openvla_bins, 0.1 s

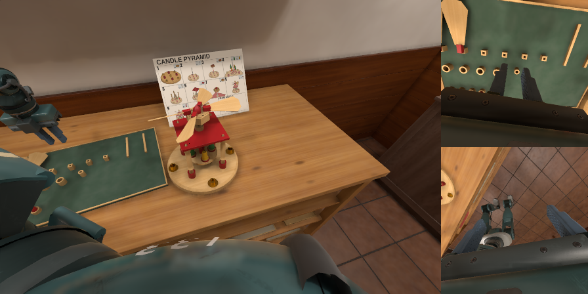R 402 -87 109, 0 70 72, 92 28 -27, 110. L -536 -25 581, -3 62 79, 97 -18 18, 26. Base. Head 23 46. Camera 552, 0 -70 -72

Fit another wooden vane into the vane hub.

128 128 128 128 128 128 255 110 141 130 129 124 125 60 128 128 128 128 128
